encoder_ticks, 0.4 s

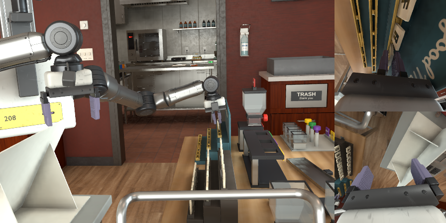R joints 103 6 -84 72 -80 101 -112, 552 45 357, 0 0 -100, 0 -100 0, 94. L joints -53 46 83 85 63 -99 -86, 45 808 146, 9 11 -99, 57 81 14, 13. Torso joints 281. Base. Camera 1329 -110 508, -87 45 -19, 46 88 -5
3217,2111,1092,2871,1139,3192,778,94,1440,2575,2992,3019,2760,922,1072,13,281,0,0,2048

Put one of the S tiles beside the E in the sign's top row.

3218,2112,1092,2871,1139,3192,778,94,1449,2562,2998,3037,2747,950,1071,13,281,0,0,2048
